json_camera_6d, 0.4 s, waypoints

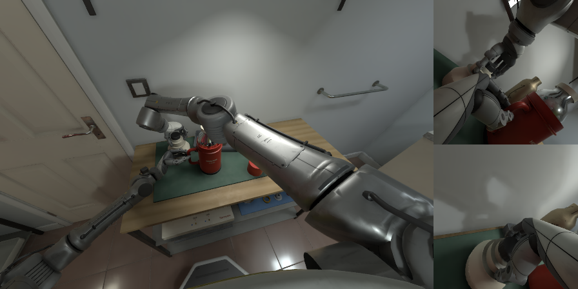R -218 -26 787, 0 70 72, 60 -57 56, 62, tips 12 12 134, 26 90 135, 6 90 135, -12 83 132. L -140 51 693, 98 -14 14, 20 71 -68, 8, tips 16 -37 134, 20 -61 135, 7 -62 135, -11 -61 132. Base. Head -11 46. Camera 1498, 0 -70 -72
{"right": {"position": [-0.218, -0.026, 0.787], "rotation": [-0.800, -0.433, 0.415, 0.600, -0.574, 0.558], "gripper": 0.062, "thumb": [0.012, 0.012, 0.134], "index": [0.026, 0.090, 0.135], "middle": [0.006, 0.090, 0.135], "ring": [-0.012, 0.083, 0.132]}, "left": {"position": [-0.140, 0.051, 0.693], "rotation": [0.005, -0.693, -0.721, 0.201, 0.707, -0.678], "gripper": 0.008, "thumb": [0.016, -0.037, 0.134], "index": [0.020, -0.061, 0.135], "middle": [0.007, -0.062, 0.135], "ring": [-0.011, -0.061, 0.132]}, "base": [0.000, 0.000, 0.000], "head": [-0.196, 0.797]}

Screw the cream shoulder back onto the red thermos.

{"right": {"position": [-0.218, -0.064, 0.748], "rotation": [-0.913, -0.298, 0.278, 0.408, -0.654, 0.638], "gripper": 0.047, "thumb": [0.015, 0.056, 0.122], "index": [0.023, 0.061, 0.130], "middle": [0.006, 0.073, 0.132], "ring": [-0.012, 0.082, 0.132]}, "left": {"position": [-0.140, 0.051, 0.694], "rotation": [0.003, -0.696, -0.718, 0.201, 0.703, -0.682], "gripper": 0.000, "thumb": [0.021, -0.077, 0.113], "index": [0.021, -0.038, 0.124], "middle": [0.006, -0.050, 0.129], "ring": [-0.011, -0.052, 0.128]}, "base": [0.000, 0.000, 0.000], "head": [-0.195, 0.796]}
